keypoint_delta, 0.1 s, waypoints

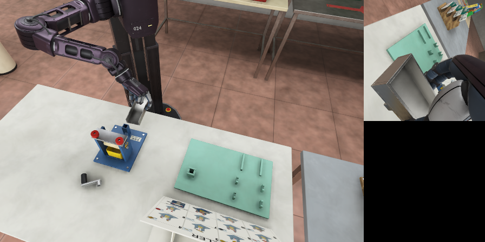R -147 632 551, -7 95 -30, 97 0 -23, 46, tips 14 10 105, 20 69 105, 6 69 105, -9 36 47, -18 35 42. Base. Camera 860, 2 80 60, 100 -3 0

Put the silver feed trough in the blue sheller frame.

R500500500515500495486501503t502528494i499485498m500486497r501499501l500500500 B474438542
